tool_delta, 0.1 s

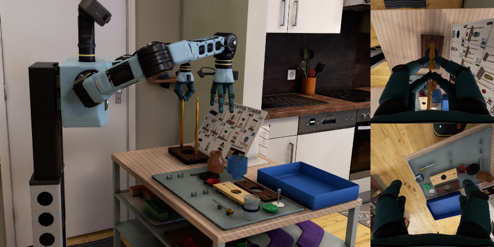R 136 296 1528, 0 100 0, -17 0 98, 112, tips 19 -66 131, 19 66 131, -19 66 131, -19 -66 131. L 6 391 2202, 0 100 0, 88 0 47, 5, tips 20 10 129, 19 -11 130, -19 -5 130, -19 4 130. Base. Camera 1509, 1 23 97, 100 -3 0

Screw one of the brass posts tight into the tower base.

R500500500 L500500499500500500495t499500500i500499500m500499500r500499500
